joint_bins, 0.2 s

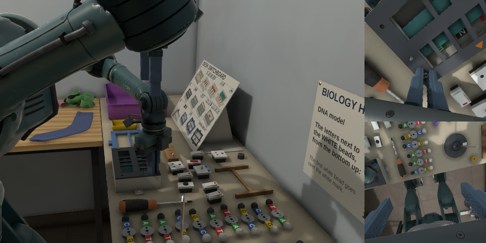R joints 120 25 -87 106 -59 97 -96, 349 -51 388, 0 0 -100, 0 -100 0, 110. L joints 70 48 -91 112 -108 80 -166, 397 184 63, 0 0 -100, 78 62 0, 8. Torso joints 409. Base. Camera 244 -726 562, 24 91 -35, 97 -24 4

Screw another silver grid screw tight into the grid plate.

128 128 128 128 128 128 128 255 128 128 128 128 128 128 128 0 128 128 128 128
